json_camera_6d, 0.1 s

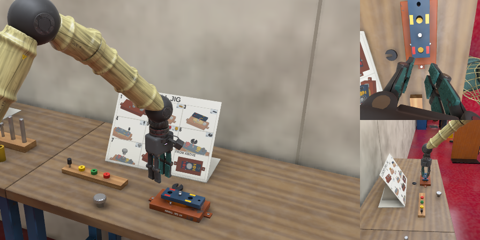R -67 175 1461, -1 91 42, -69 30 -66, 34. Base. Camera 875, 2 -91 -41
{"arm": {"position": [-0.067, 0.175, 1.461], "rotation": [0.722, 0.294, -0.626, -0.692, 0.298, -0.658], "gripper": 0.034}, "base": [0.000, 0.000, 0.000]}

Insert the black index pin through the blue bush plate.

{"arm": {"position": [-0.112, 0.164, 1.483], "rotation": [0.568, 0.349, -0.745, -0.823, 0.225, -0.521], "gripper": 0.034}, "base": [0.000, 0.000, 0.000]}
